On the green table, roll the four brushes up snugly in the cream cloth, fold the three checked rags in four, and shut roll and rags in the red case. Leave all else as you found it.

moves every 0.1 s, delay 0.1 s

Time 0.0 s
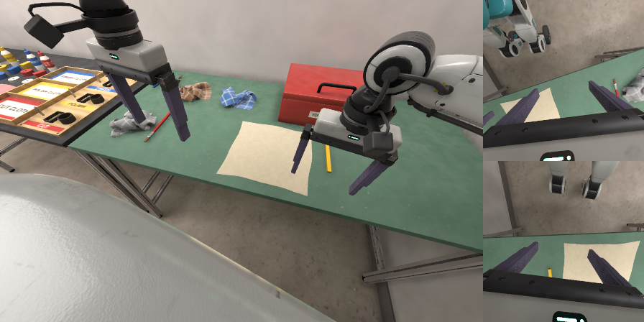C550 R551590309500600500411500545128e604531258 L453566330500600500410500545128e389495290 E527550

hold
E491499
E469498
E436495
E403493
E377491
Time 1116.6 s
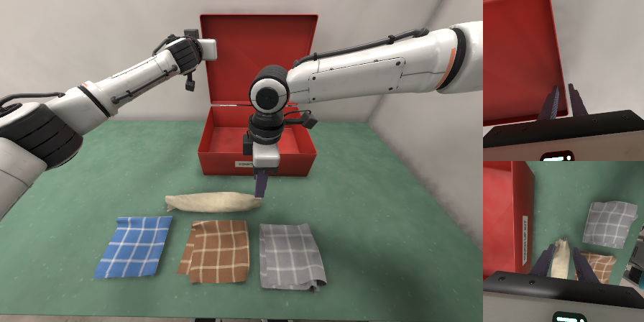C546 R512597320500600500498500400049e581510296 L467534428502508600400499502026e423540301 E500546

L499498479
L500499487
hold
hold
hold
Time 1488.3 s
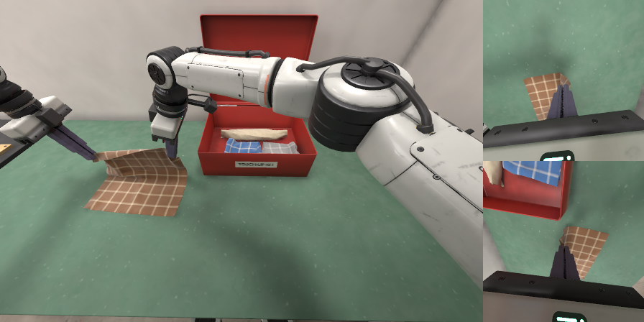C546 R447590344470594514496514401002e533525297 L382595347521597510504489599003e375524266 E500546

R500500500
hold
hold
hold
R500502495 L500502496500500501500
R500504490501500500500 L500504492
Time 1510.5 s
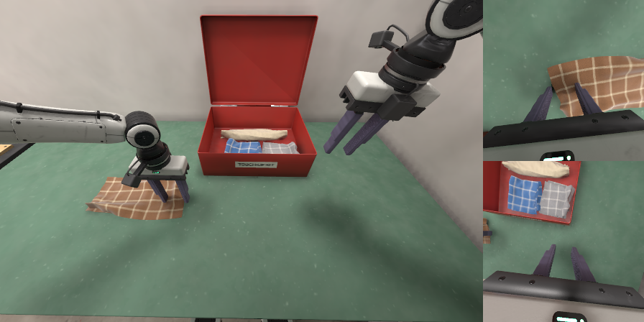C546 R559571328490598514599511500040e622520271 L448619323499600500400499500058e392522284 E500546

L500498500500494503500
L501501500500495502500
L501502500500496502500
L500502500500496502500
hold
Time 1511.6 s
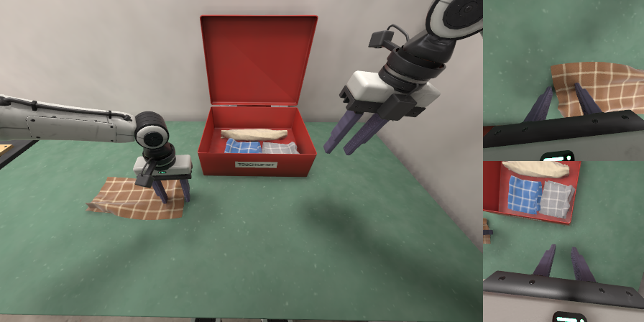C546 R558571328490598514599511500040e622520271 L449620323493600500401493487058e395522287 E500546

hold
L500504499
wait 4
L499504499499500501497
hold
L498504499499500501493
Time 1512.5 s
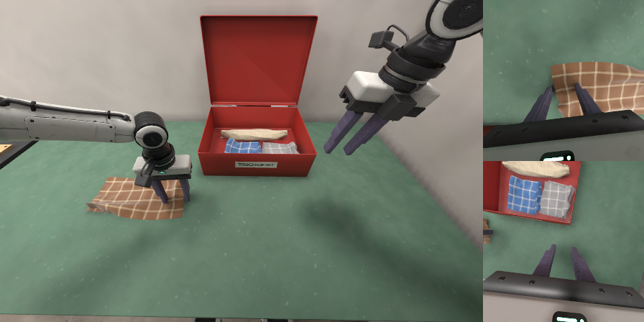C546 R559571328490598514599511500040e622520271 L448620323494600499401494487058e395522287 E500546

L497504499
L495504499500500501496
hold
L494504499499499501496
hold
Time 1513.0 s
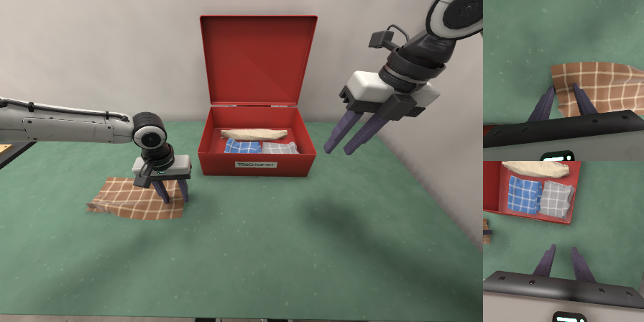C546 R558571328489598514599511500040e622520271 L448620323495600500401495487045e394522286 E500546

L494505499500500502495
L494505499
L493505499499500502496
L493505498
L492505498499500502495
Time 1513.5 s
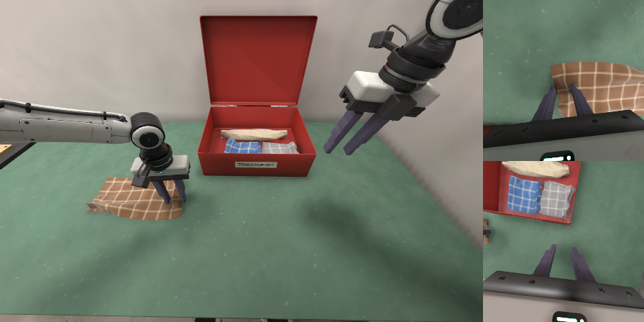C546 R558571328489598514599511500040e622520271 L448620323495600500401495487038e393522286 E500546

hold
L493505499499499503497
L493504498
L492504498499500502495
hold
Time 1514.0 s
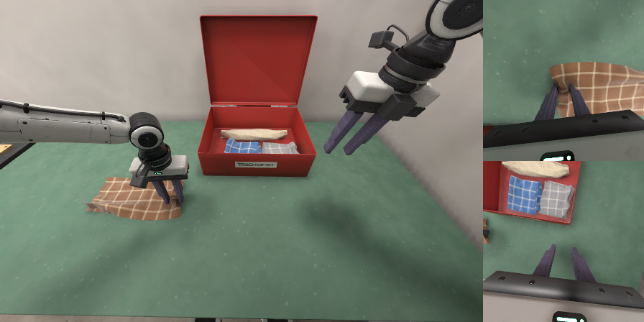C546 R558571328489598514599511500040e622520271 L446620323495600499401495487028e393522285 E500546

L494505499500499502496
L494505499
L494505499499500502496
L493505499
L494505499499500501496
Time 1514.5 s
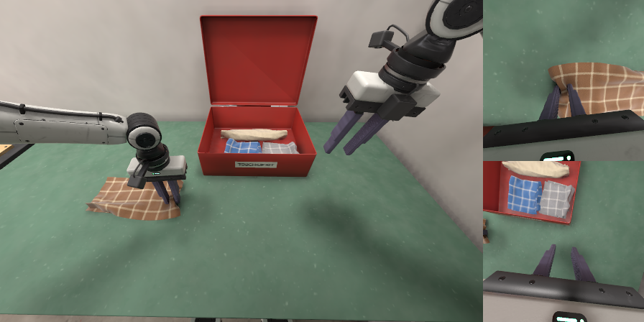C546 R558571328489598514599511500040e622520271 L445620323494600499401494487021e392522285 E500546

L494505499
L495505499500500501497
hold
L496505499500500501497
L496504499
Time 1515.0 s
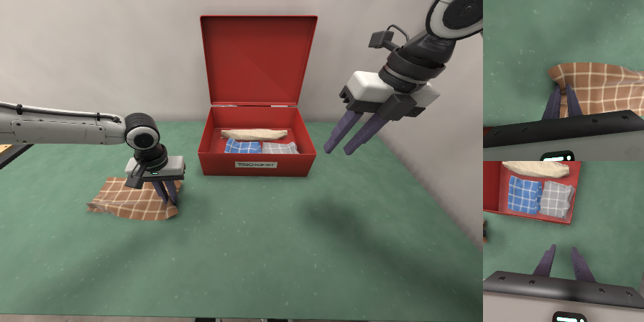C546 R558571328489598514599511500040e622520271 L444620323493600500401493487013e391522284 E500546

L497504499499500500494
L498505499499500500494
L498505499500500500495
L498504499500500500495
hold
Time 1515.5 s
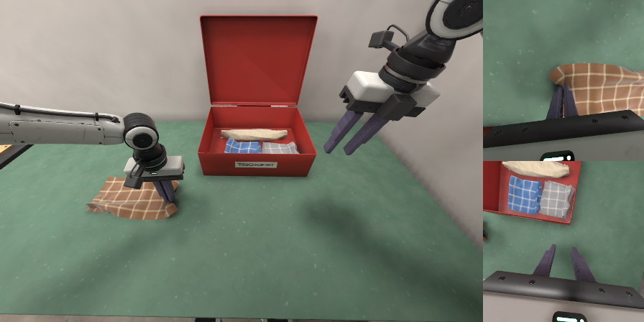C546 R558571328489598514599511500040e622520271 L443620323494600500401494487004e391522284 E500546

hold
hold
L499498500499501500490
L497496499499501501500
L498494499500501501500
L499492499500502500500
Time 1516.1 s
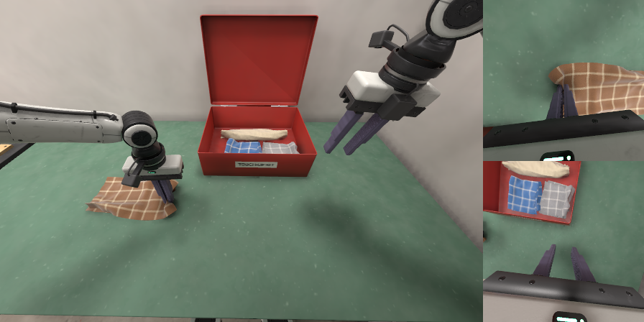C546 R559571328490598514599511500040e622520271 L443619322493600499401493488004e391522283 E500546

L497490501
L494489501500502499500
L493489501
L494489501500502499500
L494489501
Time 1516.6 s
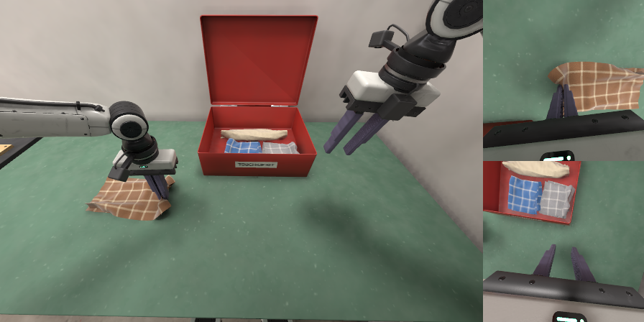C546 R559571328490598514599511500040e622520271 L440613322494600499401494491004e388520280 E500546

L494489501500502499500
L494489501
L493489501500502499500
L490489502500502498500
L488490502500502496500
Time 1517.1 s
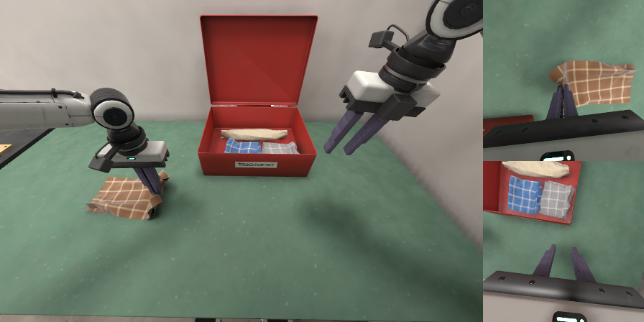C546 R558571328489598514599511500040e622520271 L436607323496600500400496494004e385519276 E500546

L488491502500502496500
L488491502500502496500
L487490502500501496500e491500488
L487490502500501496500e492499488
L487491502500502496500
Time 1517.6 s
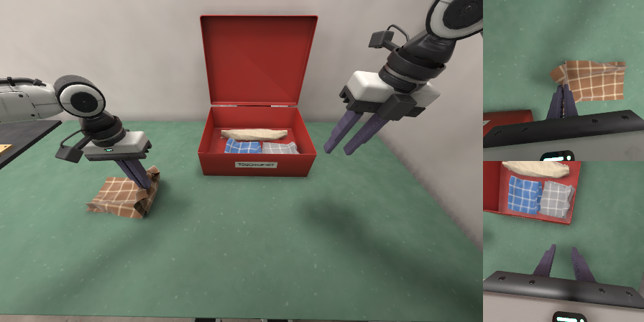C546 R559571328489598514599511500040e622520271 L429602324504600500400504497004e379520269 E500546

L487491502500502496500
L487494502500502496500
L487498502500501495500
L486500502500501495500
L486499502500501495500
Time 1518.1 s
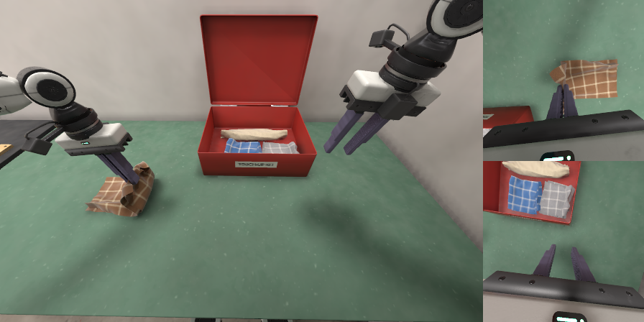C546 R559570328489598514599511500040e622520271 L422598325513599500401513500004e374522263 E500546

L486498502500501495500
L486498502500501495500
L486499502500501495500
L486500503500501495500
L487502502500501495500
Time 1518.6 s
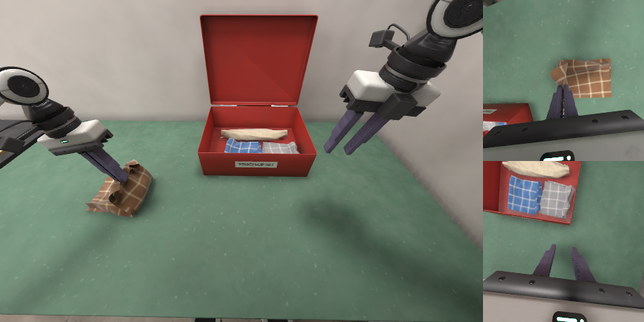C546 R559570328489598514599511500040e622520271 L414597326522597499403522502004e371525258 E500546

L488504501500501496500
L489505501500501496500
L489505502500501496500
L489506502500500495500
L489505501500500495500
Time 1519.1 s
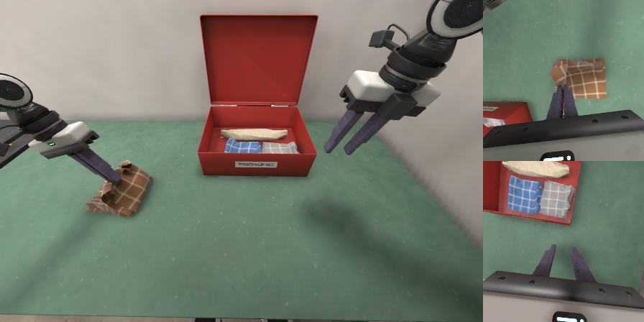C546 R559570328489598514599511500040e622520271 L408600327530595498405531504004e370528256 E500546

L489505501500500495500
L489505502500501496500e500500500
L493504501
hold
hold
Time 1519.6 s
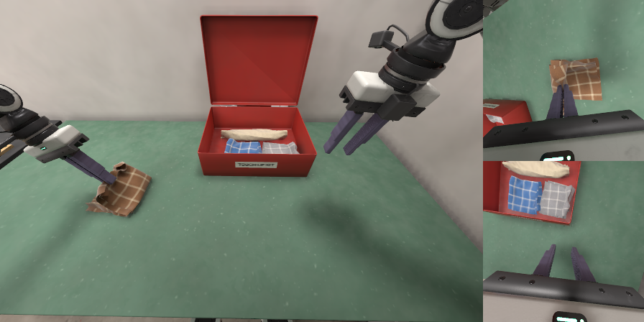C546 R559571328490598514599511500040e622520271 L403602328537593498407537505004e369529255 E500546

hold
hold
L497503500500499500500
L493506500
L491508500500499501500
L491508501500499501500
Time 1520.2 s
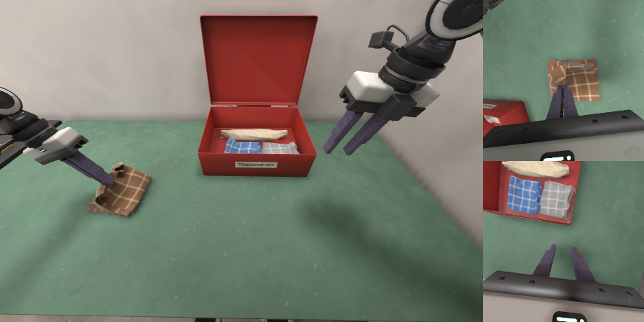C546 R559571328490598514599511500040e622520271 L401604328536593498407536504004e369530255 E500546

L491507501500499501500
L492507501500499502500
L492509500500499504500
L493510500500499505500
L494510500500499506500
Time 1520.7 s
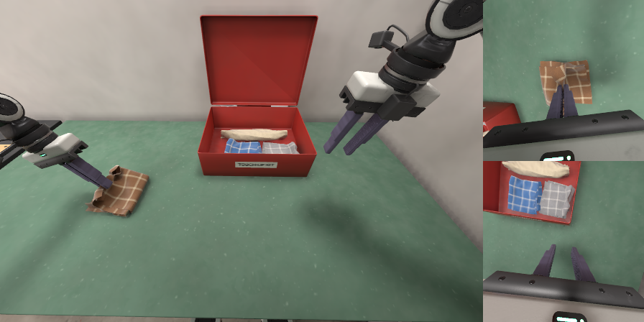C546 R559571328490598514599511500040e622520271 L396609328532595499405532502004e369531255 E500546

L493510500501499506500
L493510500501499506500
L493510500500499506500
L495508500500500507500
L497506500500500508500
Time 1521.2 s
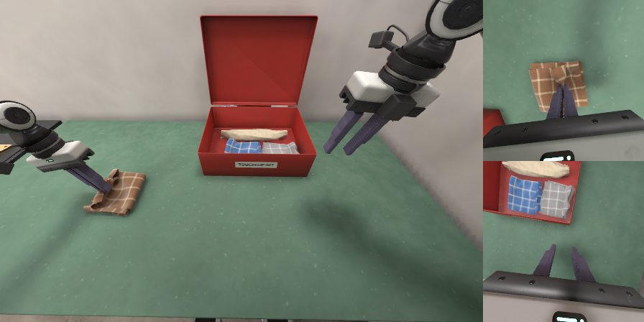C546 R559571328490598514599511500040e622520271 L393614328521598500402521500004e369531255 E500546

L498505500500500508500
L498505500500500508500
hold
hold
hold
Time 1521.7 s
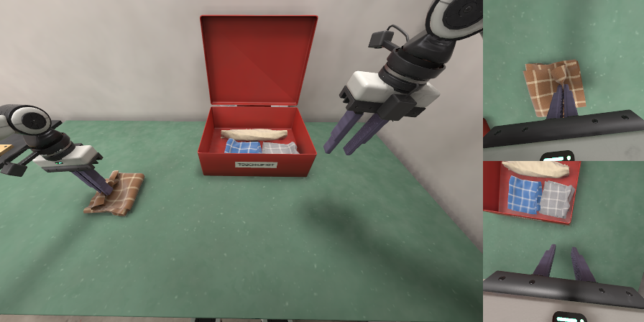C546 R559571328490598514599511500040e622520271 L392616328509600500400509500004e370530257 E500546

hold
L497500500500500501510
L495500500500500501516
L495499501500500502500
L495499501500500502526
L495500500e501495501
L494500500500501501510e500497499
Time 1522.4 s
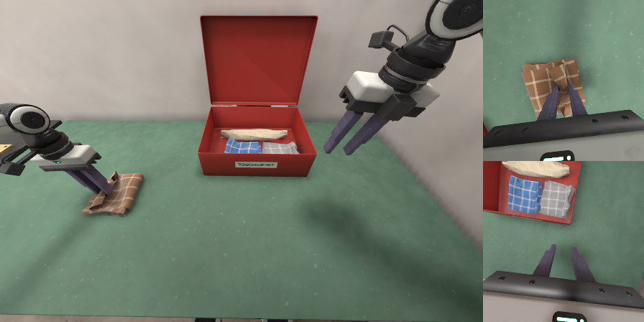C546 R559571328490598514599511500040e622520271 L390616328507600500400507500030e370530257 E500546

L495499501e500500500
L494500500500500502500
L494498500
L494497500500500500504
L494497500
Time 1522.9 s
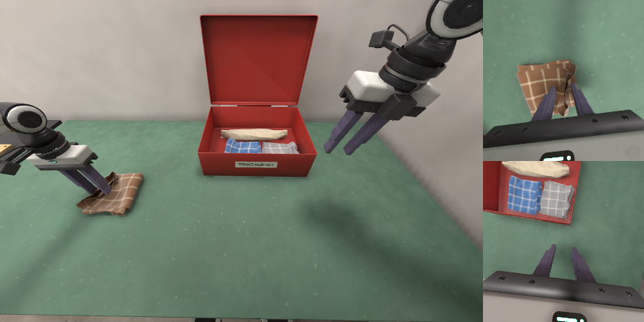C546 R559570328490598514599511500040e622520271 L387615328505600500400505501040e370529257 E500546

L494497500
L494496500
L494496500500500500504
L495495500
L497493500
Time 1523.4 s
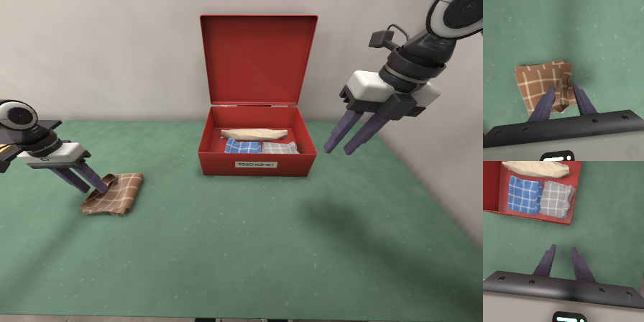C546 R559570328490598514599511500040e622520271 L383614328505600500400505501048e369529256 E500546

L498492499
L498492499
L499492500
L499492500500500500503
hold
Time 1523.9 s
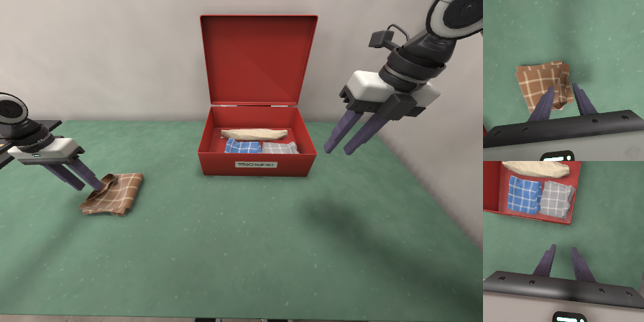C546 R559570328490598514599511500040e622520271 L382609328505600500400505501048e369529255 E500546

hold
L500500500
hold
hold
hold
L504501501500498500505
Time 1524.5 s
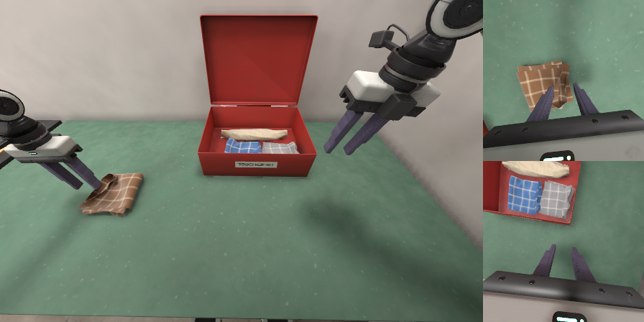C546 R559570328490598514599511500040e622520271 L382608328505600500400505501051e369528254 E500546

L508503501500496499511
L509504500500495499500
L508503500500495498506
L508503500500496498500
L508504501500496499500
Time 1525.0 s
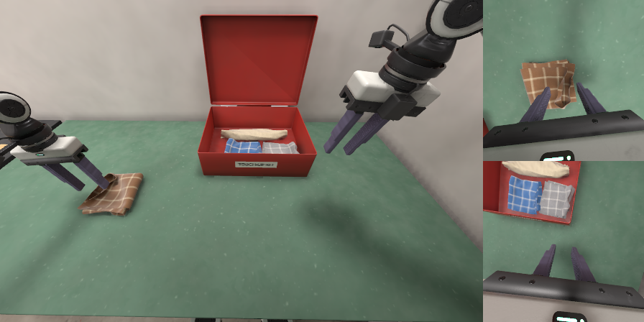C546 R559570328490598514599511500040e622520271 L385609328507600501400507494068e369529255 E500546

L505507501
L501509500
L498510499
L498510500500500500503
L499510500
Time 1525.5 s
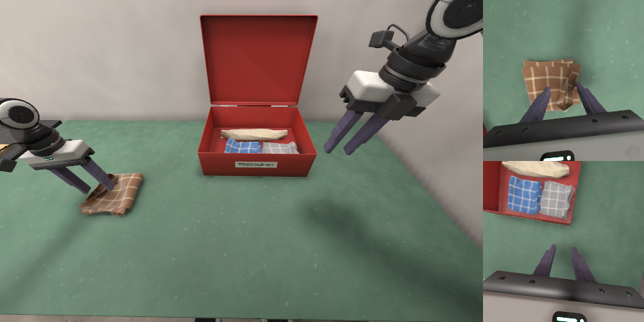C546 R559570328490598514599511500040e622520271 L387613328508600501401508491068e369530256 E500546

L499509500e501499502
L497506500
L495502500500500499493
L495500499
L495500499500500500490
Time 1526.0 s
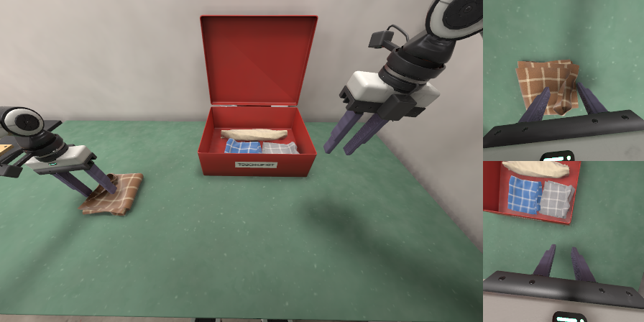C546 R559571328490598514599511500040e622520271 L386617328508600500401508491071e369530256 E500546

L495501499
L494501500500500500494
L494500500
L495501499
L497503499
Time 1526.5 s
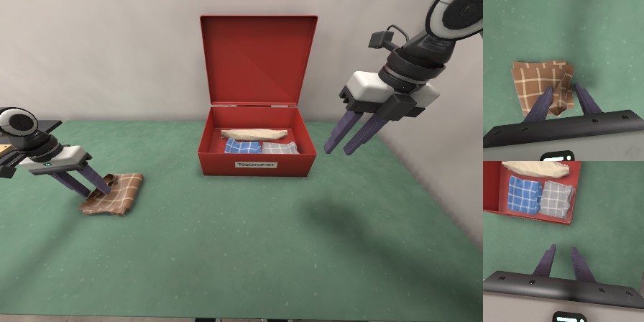C546 R559571328490598514599511500040e622520271 L383617328509600501401509491058e369531255 E500546

L499504500
hold
hold
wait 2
L500501500
L500503500
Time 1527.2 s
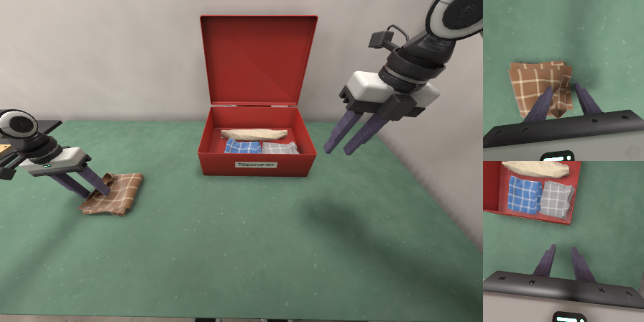C546 R559571328490598514599511500040e622520271 L382619328509600500401509491058e369531256 E500546

L500505500
L501505500
L501506500
hold
hold
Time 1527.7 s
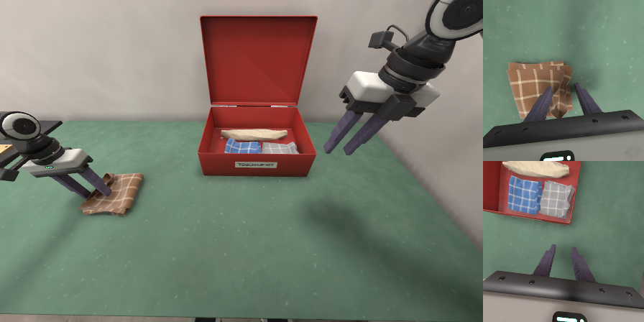C546 R558571328489598514599511500040e622520271 L382620328508600501401508491059e369531256 E500546

hold
hold
L501506500
L501506500500500499496
L502506500
L502505500500500498493
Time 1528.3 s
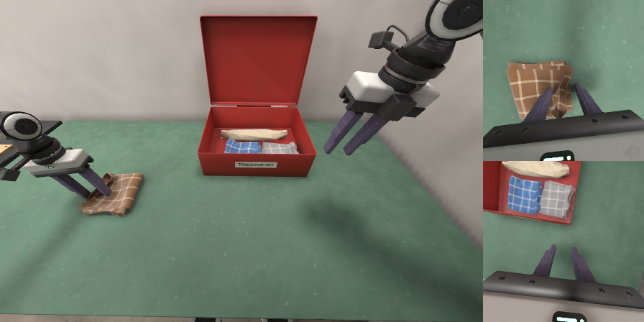C546 R558571328489598514599511500040e622520271 L382620328506600501401506490058e369531256 E500546

L505505500
L506504500500500497496
L507504500
L507504500500500498496
hold
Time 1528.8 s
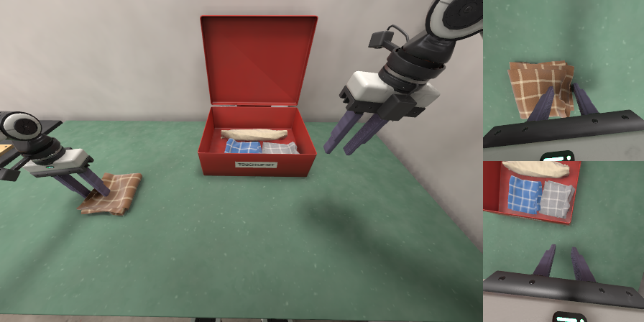C546 R559571328490598514599511500040e622520271 L382620328506600501401506490047e369531256 E500546

L507504500500501497496
hold
L506504500500500498494
L507504500
L506504500499501498496
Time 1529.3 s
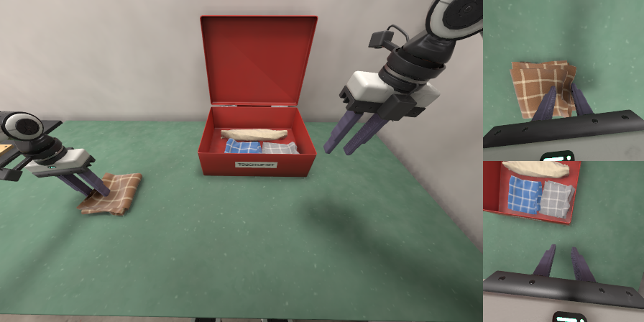C546 R559571328490598514599511500040e622520271 L384620328507600501401507490038e369531256 E500546

L506504500
L505504500500500499497
L505505500
L504505500500500499496
L504505500
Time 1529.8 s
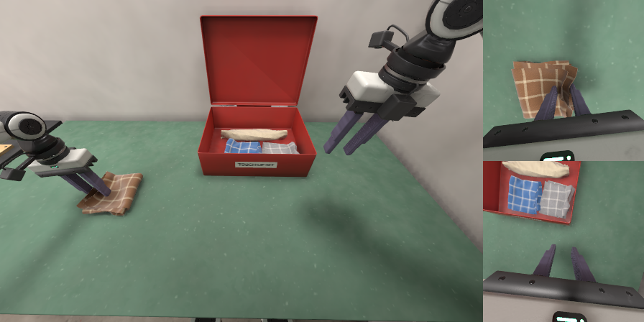C546 R558571328489598514599511500040e622520271 L385620329507600501401507490029e369531257 E500546

L504505500500501499497
hold
L503505499499500499497
L503504499
L502504499499500500497
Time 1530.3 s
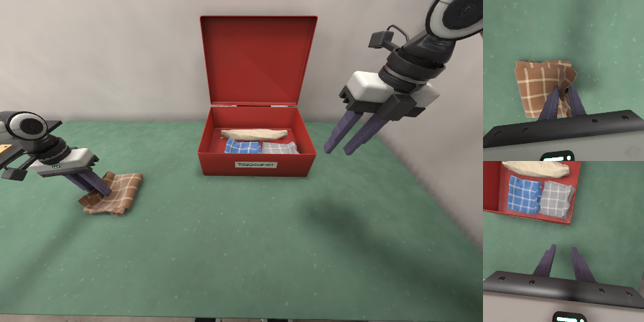C546 R558571328489598514599511500040e622520271 L386620329509600501401509490023e369531257 E500546

L503505499
L502505499500500500496
L502505499
L502506499500500500495
L503506499
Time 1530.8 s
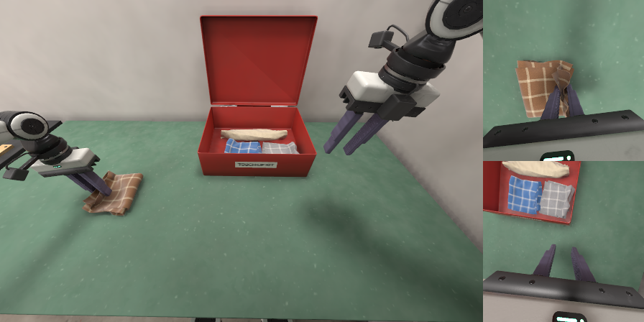C546 R558571328489598514599511500040e622520271 L387620329509600501401509490015e370531257 E500546

L502505499499500500493
L501505499499500500493
L501505498499500500495
L501505498499500500495
hold
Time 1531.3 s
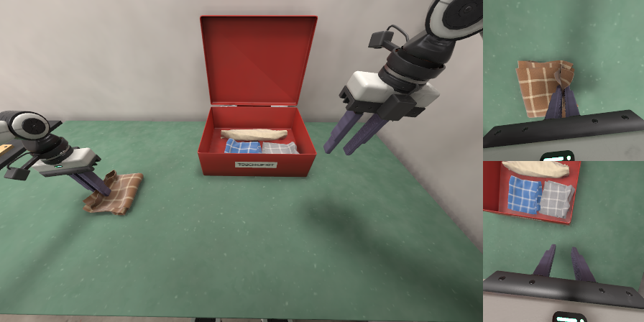C546 R558571328489598514599511500040e622520271 L388620329509600501401509490008e370531257 E500546

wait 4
L501502499
L501499499
L501497499
L501494499
L501493500
L501493500500501500500
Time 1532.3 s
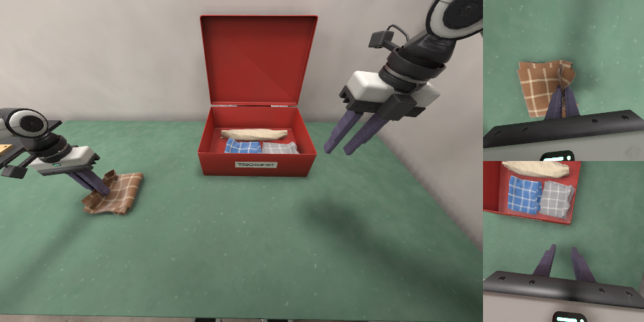C546 R559571328490598514599511500040e622520271 L388618328509600500401509490008e370531257 E500546

L503490500500501499500
L505488500500501499500
L505487500500501499500
L505487501500501498500
L505487501500501498500
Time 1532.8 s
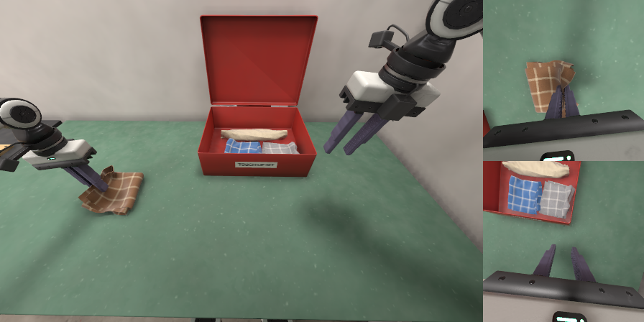C546 R559571328490598514599511500040e622520271 L390612328510599500401510492007e369530256 E500546

L505487500500501498500
L505487500500501498500
L505488500500501499500
L503492500500501499500
L501497500
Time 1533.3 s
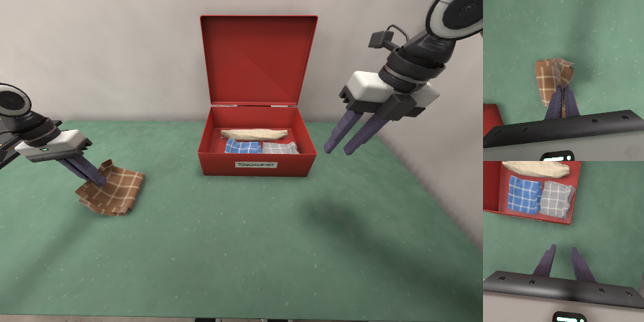C546 R559571328490598514599511500040e622520271 L393605329513599501401513494007e369529255 E500546

hold
hold
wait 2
L505493501
L509486501501501499500
L511482501501501498500
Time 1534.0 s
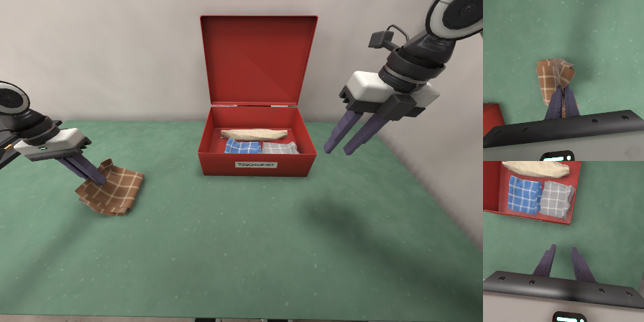C546 R559571328490598514599511500040e622520271 L394604329514599500401514494007e369528255 E500546

L511482501500501498500
L511483501500502498500e502492502
L511483501
L511482501500501498500
L512482502500501498500
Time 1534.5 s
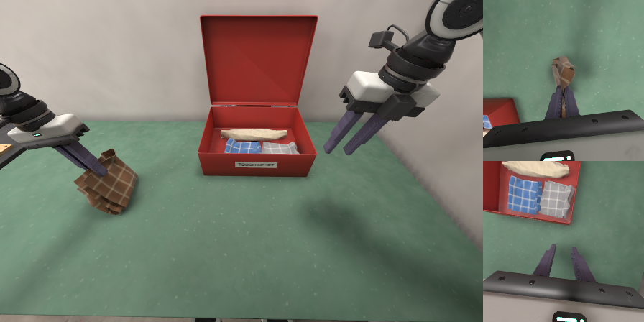C546 R559571328490598514599511500040e622520271 L399594329517599501402517496007e370525256 E500546

L512482504500501498500
L512480505500501497500
L513479506501501496500
L513479506501501497500
L513478507501500497500
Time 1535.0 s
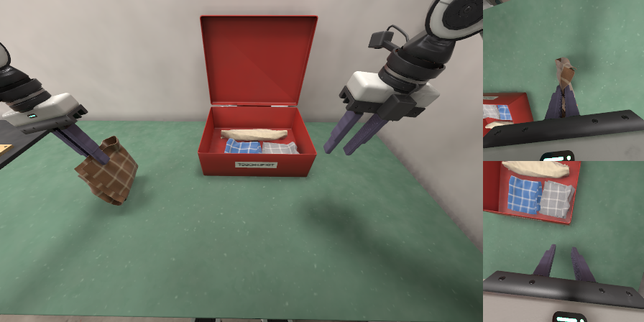C546 R559571328490598514599511500040e622520271 L406583331522598501402522498007e371523258 E500546

L513478507500500497500
L513479506500501497500e507489507
L514480507501501497500
L518482509501501497500
L523485511501501497500
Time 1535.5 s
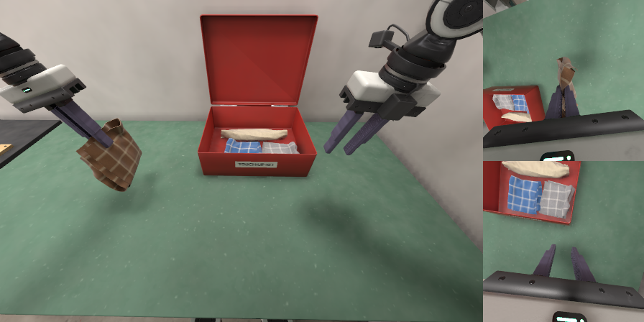C546 R559570328490598514599511500040e622520271 L414571335527596502404527500007e375517262 E500546

L526486513501500496500
L526486513501500496500
L525486512501501496500
L525486512501501496500
L526486513501501496500
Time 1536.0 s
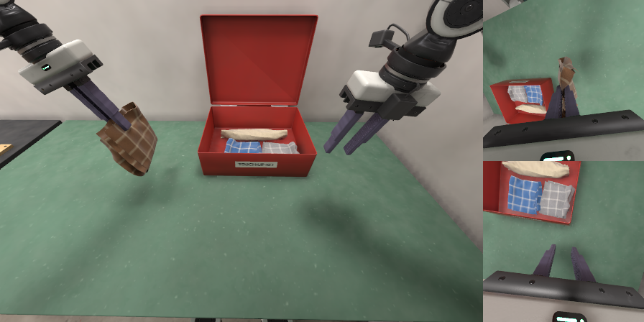C546 R559570328490598514599511500040e622520271 L427563342533594503406533501007e381514270 E500546

L526486513501501496500e514491512
L525486513501500496500
L526487513502500496500
L530492513502501496500
L533497514502501496500
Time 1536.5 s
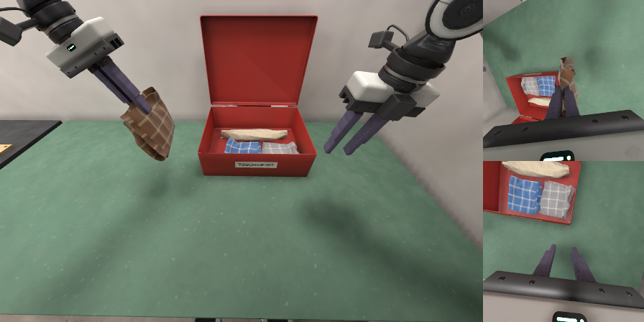C546 R559571328490598514599511500040e622520271 L441556349540591504408540503007e389511277 E500546

L534499515502500496500
L535499515502500496500e518499514
L535499516502500496500e520498514
L534500516501501496500e522500515
L535499515501501495500
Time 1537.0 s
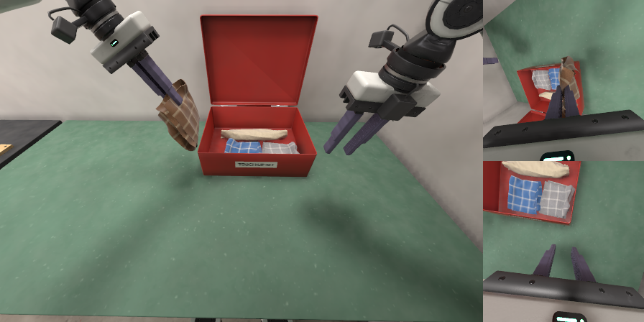C546 R559571328490598514599511500040e622520271 L460555357546588507411546505007e399510285 E500546

L535499515502500495500
L535499515502500496500
L535499515502500496500
L535499515502501496500
L533499515502501496500
